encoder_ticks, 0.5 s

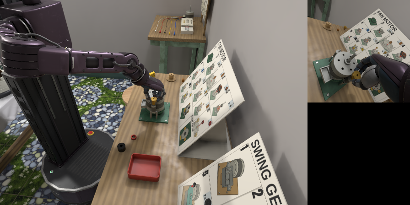R joints 100 25 -113 91 83 -37 26, 557 15 112, 0 -1 -100, 69 72 -1, 17, tips 10 25 104, 20 55 105, 5 54 104, -8 34 52, -17 33 47. Torso joints 638. Base. Camera 825 -517 578, -35 69 -63, 89 45 0
3185,2335,767,3085,2987,1622,2347,17,10,25,104,20,55,105,5,54,104,-8,34,52,-17,33,47,638,0,0,2048

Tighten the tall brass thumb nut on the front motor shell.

3200,2207,766,3119,2743,1235,3177,4,15,28,103,20,53,105,5,54,105,-8,35,50,-18,34,45,637,0,0,2048
